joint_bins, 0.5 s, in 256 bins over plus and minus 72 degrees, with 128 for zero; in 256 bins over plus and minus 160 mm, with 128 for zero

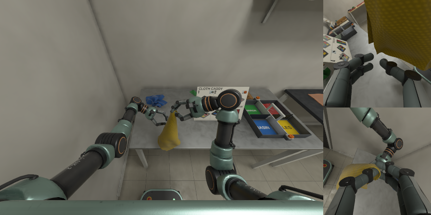R joints 18 -1 128 52 -112 11, 461 -63 1201, 25 74 -62, 82 17 54, 0, tips 0 -4 143, 12 5 145, -12 4 144. L joints 42 -6 39 57 -98 -43, 543 -25 997, -30 -85 -44, -77 49 -42, 12, tips 0 14 144, 12 -15 145, -12 -15 145. Torso joints 851. Base. Head 0 49. Camera 133 0 1610, 66 0 -75, 0 -100 0

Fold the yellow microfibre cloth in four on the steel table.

128 128 128 128 128 128 0 128 128 128 128 128 128 128 128 128 127 124 131 120 133 106 41 128 132 130 128 126 129 128 126 129 128 128 128 128 128 128
